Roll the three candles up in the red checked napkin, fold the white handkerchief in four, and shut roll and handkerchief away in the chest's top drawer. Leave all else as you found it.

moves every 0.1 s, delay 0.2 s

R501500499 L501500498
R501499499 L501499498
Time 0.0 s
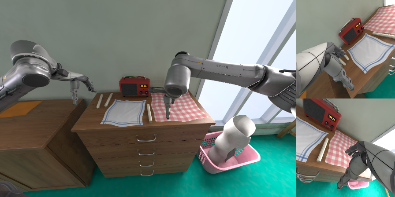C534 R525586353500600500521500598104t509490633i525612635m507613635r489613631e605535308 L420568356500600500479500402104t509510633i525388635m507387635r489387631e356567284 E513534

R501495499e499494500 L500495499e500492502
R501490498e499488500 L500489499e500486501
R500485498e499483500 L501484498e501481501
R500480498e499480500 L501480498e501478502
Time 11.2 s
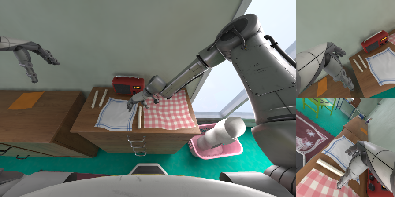C551 R483642342500600497400500496104t509490633i525612635m506613635r489613631e571533333 L394562337500600500501500400104t509510633i525388635m507387635r489387631e346561253 E500550

L507508511e501491509
L509511514501502499500e501492510
L511514516502502499500e502493512
L512516518502502499500e503491514
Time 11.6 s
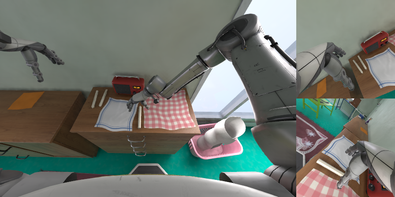C551 R483642342500600497400500496104t509490633i525612635m506613635r489613631e571533333 L396565342500600500500500400104t509510633i525388635m507387635r489387631e346558255 E500550

L513518520503502499500e504490516
L514521521503503499500e504490517
L514524520503503500500e504492517
L513526519503503500500e504491515
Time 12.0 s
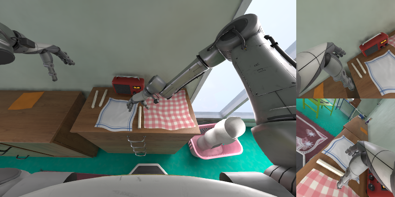C551 R483642342500600497400500496104t509490633i525612635m506613635r489613631e571533333 L402571351500600502496502400104t509510633i525388635m507387635r489387631e347554259 E500550

L512529518503504500500e504490514
L510530516503504500500e504489513
L507531513503504500500e505491513
L504532510502504500500e504489511
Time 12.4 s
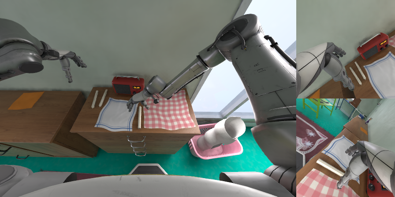C551 R483641342500600497400500496104t509490633i525612635m506613635r489613631e571533333 L408582360499600505491505401104t509510633i525388635m507387635r489387631e348548263 E500550

L502533507502505500500e505489511
L499534504501505501500e504492510
L497533500501505501500e503490507
L495533496500505500500e502489504
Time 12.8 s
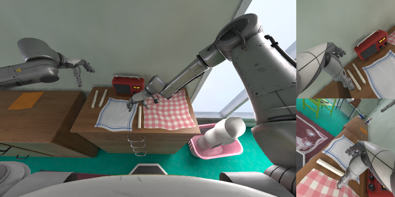C551 R483642342500600497400500496104t509490633i525612635m506613635r489613631e571533333 L410598364498600506483506402104t509510633i525388635m507387635r489387631e349543266 E500550

L493531493500504500500e502490503
L491528491499504500500e502489503
L491527489499504500500e502491503
L491525488498504499500e502493503
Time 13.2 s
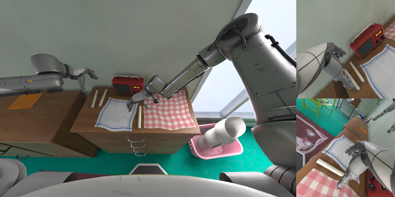C551 R483641342500600497400500496104t509490633i525612635m506613635r489613631e571532333 L408609363497600506478505403104t509510633i525388635m507387635r489387631e350537266 E500550

L491522487498503499500e502494503
L491519488498503499500e502494503
L492516488e502495503
L493513490499502500500e501497502
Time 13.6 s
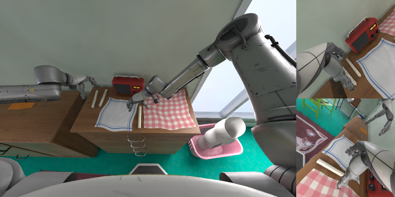C551 R483642342500600497400500496104t509490633i525612635m506613635r489613631e571533333 L405619358498600503472503404104t509510633i525388635m507387635r489387631e350535265 E500550

L495509492e502497504
L497507494499501499500
hold
L499502498
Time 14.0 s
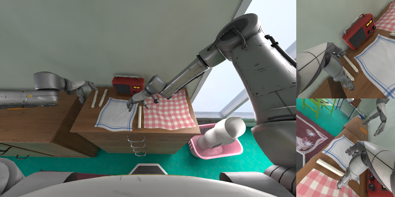C551 R483641342500600497400500496104t509490633i525612635m506613635r489613631e571533333 L403623355499600502470502405104t509510633i525388635m507387635r489387631e350533264 E500550

hold
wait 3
L499502497
L498502497
hold
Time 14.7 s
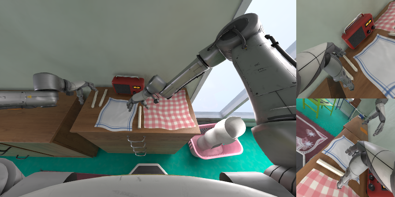C551 R483641342500600497400500496104t509490633i525612635m506613635r489613631e571533333 L402624354499600501470501405104t509510633i525388635m507387635r489387631e350533263 E500550

hold
hold
R499504499t501503501i500496501m500496500r500496500 L500503500501502501500t501496501i500504501m500504500r500504500
R499508498t501507501i500493501m500493500r500493500 L500504501502504502500t501493501i500507501m500507500r500507500
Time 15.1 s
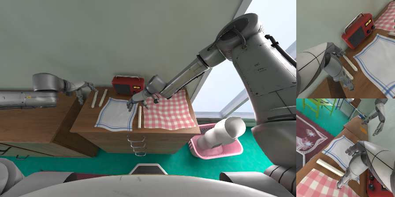C551 R483641342500600497400500496104t509490633i525612635m506613635r489613631e571533333 L402624354499600501470501405104t509510633i525388635m507387635r489387631e350533263 E500550

R499512498t502510501i500491500m500490500r500490500 L500506504504507503500t501491500i500509500m500510500r500510500
R499515499t502510500i500491499m500490500r500490500 L500507506507510504500t502490500i500509500m500510500r500510500
R499518499t501509499i500491499m500489500r500490500 L499509508508512505500t502490500i500510500m500510500r500510500
R499519498t501509500i500490500m500490500r500490500 L499510509509514505500t502490500i500510500m500510500r500510500
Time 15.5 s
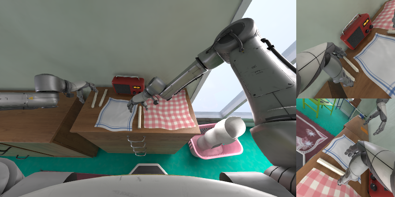C551 R483646342500600496400500496085t510501634i525601635m506602635r489602631e571537334 L402625357495600508460505408084t510499634i525399636m506398635r489398631e350535264 E500550

R499516498t502509500i500490500m500489500r500490500 L500511510510516505500t502490500i500510500m500511500r500510500
R499513499t502510500i500489500m500490500r500489500 L499511509510516506500t502490500i500509500m500511500r500511500
R499509499t502510500i500490500m500489500r500489500 L499511509510515506500t502490500i500510500m500511500r500511500
R499505498t502510500i500495500m500495500r500495500 L499511510510515505500t500501500i500500499m500501500r500505500
